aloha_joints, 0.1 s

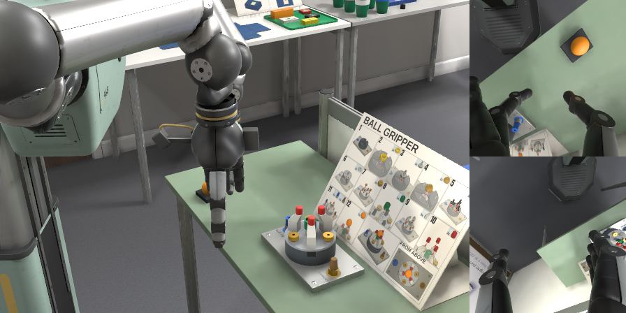R joints 150 62 -130 138 -82 28 69, 361 -302 397, 0 0 -100, 0 100 0, 126, tips 0 -75 145, 23 74 147, 0 74 147, -23 74 147. L joints 90 65 -123 130 -64 -20 51, 327 304 117, -2 1 -100, 17 99 1, 51, tips 0 35 145, 23 -102 129, 0 -33 147, -23 -102 129. Torso joints 815. Base. Camera 440 -1092 897, -6 88 -46, 100 5 -4
[1.571, 1.128, -2.155, 2.268, -1.124, -0.354, 0.890, 0.40, 0.000, 0.035, 0.145, 0.023, -0.102, 0.129, 0.000, -0.033, 0.147, -0.023, -0.102, 0.129, 2.624, 1.080, -2.273, 2.413, -1.423, 0.490, 1.202, 1.00, 0.000, -0.075, 0.145, 0.023, 0.074, 0.147, 0.000, 0.074, 0.147, -0.023, 0.074, 0.147, 0.815, 0.000, 0.000, 0.000]

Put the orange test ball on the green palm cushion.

[1.483, 1.357, -2.131, 2.297, -1.083, -0.425, 0.664, 0.40, 0.000, 0.035, 0.145, 0.023, -0.102, 0.129, 0.000, -0.033, 0.147, -0.023, -0.102, 0.130, 2.624, 1.079, -2.273, 2.412, -1.424, 0.491, 1.201, 1.00, 0.000, -0.075, 0.145, 0.023, 0.074, 0.147, 0.000, 0.074, 0.147, -0.023, 0.074, 0.147, 0.814, 0.000, 0.000, 0.000]
